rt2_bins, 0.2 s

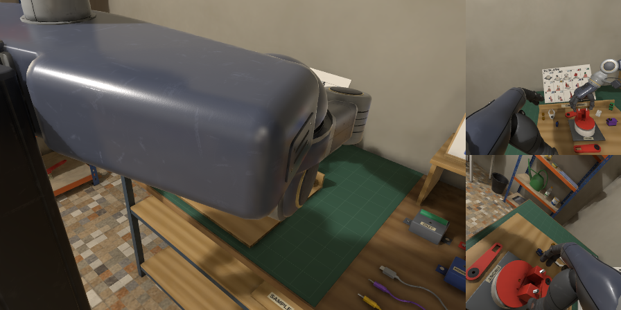R 582 99 136, 0 1 -100, 29 96 1, 68, tips 15 5 124, 24 88 125, 6 88 125, -10 40 66, -22 39 59. L 382 332 329, 29 -54 -79, -95 -3 -32, 96, tips 15 12 123, 24 -105 124, 7 -106 126, -10 -40 66, -21 -39 60. Base. Camera -221 -310 657, 76 35 -55, 43 -90 3

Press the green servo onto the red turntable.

0 128 128 144 128 128 128 74 128 128 128 128 128 128 128 128 128 128 128 128 128 128 128 128 128 128 128 128 128 0 128 128 128 128 128 128 128 128 128 128 128 128 128 128 128 128 128 128
